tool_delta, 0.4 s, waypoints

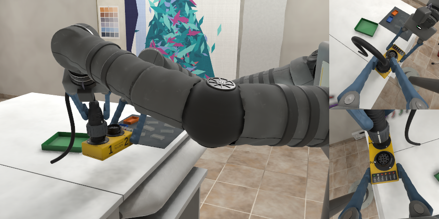R -126 363 903, -32 79 -52, -85 0 53, 74. L -184 267 826, -3 77 64, 100 0 5, 37. Camera 487, 0 30 95, 100 1 0

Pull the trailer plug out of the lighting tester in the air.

R490499515500501500490 L515494487501500499492
